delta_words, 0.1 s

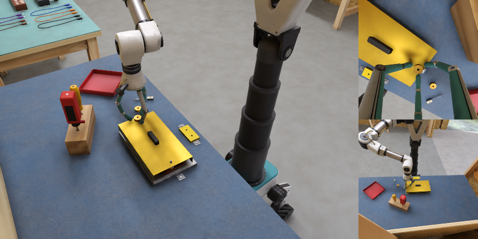R -153 741 842, 0 100 0, -58 0 81, 37, tips 0 -25 199, 22 13 200, -21 12 199. Base. Camera 808, 0 67 75, 100 0 0

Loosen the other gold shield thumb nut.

R right 1 ccw 2 close 6t500504501i496497500m504498501 B500500500
